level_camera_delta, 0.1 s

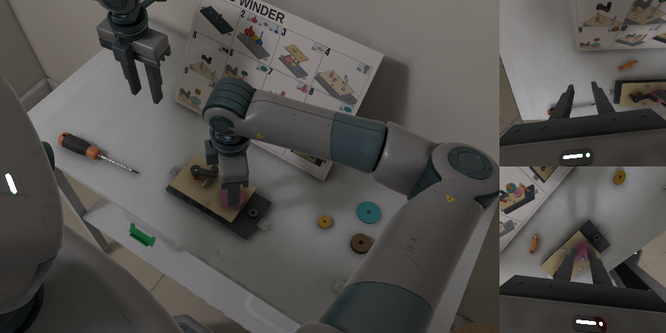R -15 779 433, 0 100 0, 12 0 -99, 34. L -201 721 637, 0 100 -1, 90 0 -44, 44. Base. Camera 850, 2 85 53, 100 -3 0

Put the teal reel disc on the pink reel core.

R500487500 L500500500
